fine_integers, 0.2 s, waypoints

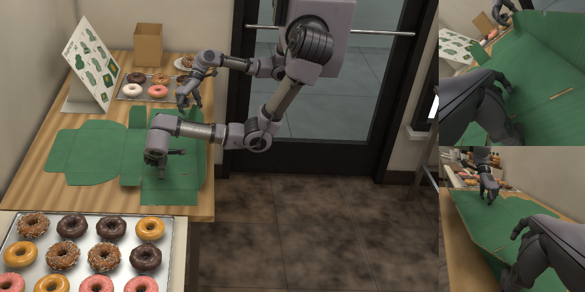R 387 -207 894, -13 35 -93, 79 60 12, 35, tips 15 12 113, 24 81 114, 5 43 75, -11 40 66, -27 38 59. L 478 124 845, 0 -1 -100, -17 98 -1, 38, tips 15 -9 112, 24 -81 114, 5 -44 75, -11 -40 66, -27 -38 60. Base. Camera 343 1507 1922, -4 -82 -57, -100 1 5
38749,-20676,89450,-12305,-25558,-3831,3495,1530,1206,11261,2389,8086,11433,500,4317,7467,-1131,4013,6595,-2703,3756,5942,47831,12386,84488,-2746,31275,-133,3787,1487,-950,11233,2390,-8098,11416,500,-4376,7473,-1129,-4002,6627,-2703,-3753,5954,0,0,0

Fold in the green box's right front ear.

41713,-18740,90205,-11344,-25672,-4262,3442,1517,1220,11255,2380,8098,11436,500,4318,7476,-1133,4012,6603,-2705,3755,5949,47432,12595,83748,-2763,31312,16,3960,1566,-852,11307,2393,-8228,11527,500,-4377,7480,-1131,-4009,6674,-2703,-3754,6035,10,4,-1
